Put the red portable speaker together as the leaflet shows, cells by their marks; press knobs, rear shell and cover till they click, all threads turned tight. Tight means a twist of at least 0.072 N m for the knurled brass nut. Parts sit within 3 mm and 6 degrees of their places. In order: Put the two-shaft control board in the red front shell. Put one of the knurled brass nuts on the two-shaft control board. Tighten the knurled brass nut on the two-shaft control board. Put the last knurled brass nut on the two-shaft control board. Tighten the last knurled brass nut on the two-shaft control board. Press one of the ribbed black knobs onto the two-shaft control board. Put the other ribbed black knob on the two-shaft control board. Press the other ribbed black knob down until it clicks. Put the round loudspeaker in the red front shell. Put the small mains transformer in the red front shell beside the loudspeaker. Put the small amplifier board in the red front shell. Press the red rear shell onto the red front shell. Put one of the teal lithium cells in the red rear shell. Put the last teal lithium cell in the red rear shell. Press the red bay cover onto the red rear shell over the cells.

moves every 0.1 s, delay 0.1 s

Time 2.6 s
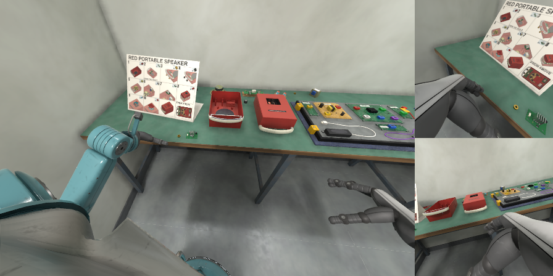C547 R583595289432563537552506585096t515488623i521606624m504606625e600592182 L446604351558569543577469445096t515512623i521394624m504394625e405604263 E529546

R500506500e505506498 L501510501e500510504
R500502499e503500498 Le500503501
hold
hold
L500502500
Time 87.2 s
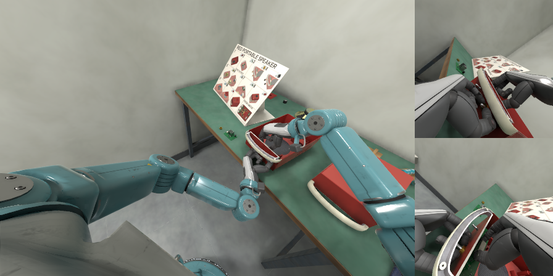C547 R557607346500600501446499584009t514532623i515566625m507545563e588573259 L556608337586489550549492413003t519465605i518440608m506456570e463594309 E529546

hold
Lt497494498i502507497
Lt497494498i503507497
Lt496494498i504508497
Lt495493498
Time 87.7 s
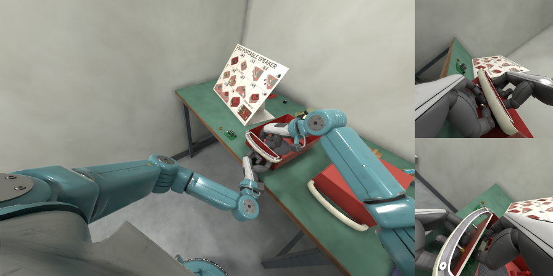C547 R557607346500600501446499584009t514532623i515566625m507545563e588573259 L556608337586489550549491413002t517465606i521440609m506456570e463594309 E529546

Li502508497
Lt497493498i501508497
hold
Lt495499499i502501499
Lt493502499i503497499
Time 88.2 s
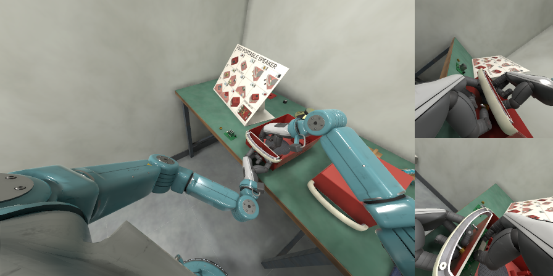C547 R557607346500600501446499584009t514532623i515566625m507545563e588573259 L556608337586489550549491413000t513463606i526443609m506456570e463594309 E529546

hold
Lt500503500i499495500
Lt507503500i495495500
Lt511503500i491495500
Lt510502500i492498500
